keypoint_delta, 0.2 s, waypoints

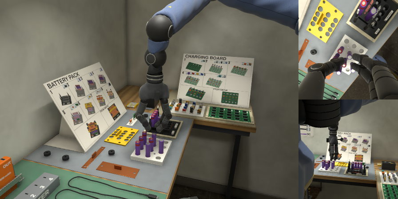R 21 412 808, -1 100 0, 98 1 20, 18, tips 0 -21 177, 15 20 178, -15 20 178. Base. Camera 1320, 0 35 94, 100 -1 0

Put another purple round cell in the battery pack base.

R500516501497501499506501501t500500500i500500500m500501500 B501500500
